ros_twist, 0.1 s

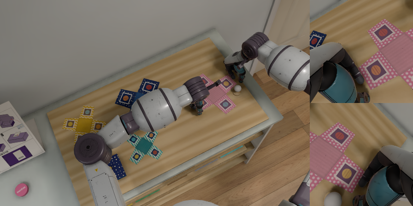R 802 -409 39, -35 -13 -93, 83 41 -37, 11, tips 22 36 154, 24 79 154, 9 54 93. L 708 -174 39, -35 -14 -93, -89 -27 38, 11, tips 22 -36 153, 23 -79 155, 8 -54 93. Base. Camera 152 64 1342, 44 -5 -90, -28 -96 -9

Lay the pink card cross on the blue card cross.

right_twist: {linear: {x: -0.012, y: 0.026, z: 0.003}, angular: {x: 0.00, y: 0.00, z: 0.00}}
right_gripper: {position: 0.012}
right_thumb: {thumb_x: 0.000, thumb_y: 0.000, thumb_z: 0.000}
right_index: {index_x: -0.002, index_y: 0.015, index_z: 0.000}
right_middle: {middle_x: 0.000, middle_y: 0.000, middle_z: 0.000}
left_twist: {linear: {x: 0.007, y: -0.025, z: 0.000}, angular: {x: 0.00, y: 0.00, z: 0.00}}
left_gripper: {position: 0.012}
left_thumb: {thumb_x: 0.000, thumb_y: 0.000, thumb_z: 0.000}
left_index: {index_x: 0.004, index_y: -0.010, index_z: 0.006}
left_middle: {middle_x: 0.000, middle_y: 0.000, middle_z: 0.000}
cmd_vel: {linear: {x: 0.000, y: 0.000}, angular: {z: 0.00}}
